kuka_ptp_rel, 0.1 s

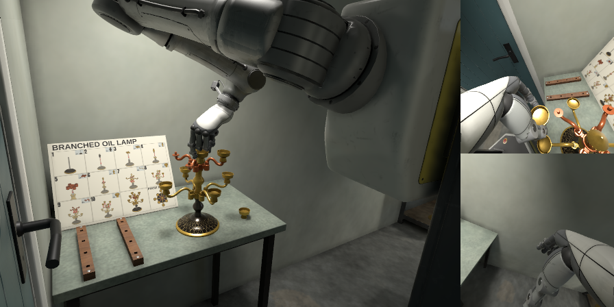R joints 65 89 -46 115 -103 73 -125, 563 -320 469, 2 7 -100, 99 -13 1, 104, tips 9 -10 133, 25 112 135, 7 113 135, -11 113 131. L joints 95 55 -102 136 90 -97 -141, 496 230 308, 30 0 -95, 43 -89 13, 24, tips 14 -21 134, 16 -75 135, 7 -49 68, -11 -47 60. Torso joints 810. Base. Camera -258 509 543, 86 -43 -28, -43 -90 5

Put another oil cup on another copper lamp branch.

R: PTP_REL {A1 0.03, A2 0.04, A3 0.03, A4 0.12, A5 0.00, A6 0.05, A7 0.09}
L: PTP_REL {A1 -0.02, A2 0.33, A3 0.00, A4 0.16, A5 -0.11, A6 0.09, A7 -0.18}
L: GRIP(9.4)
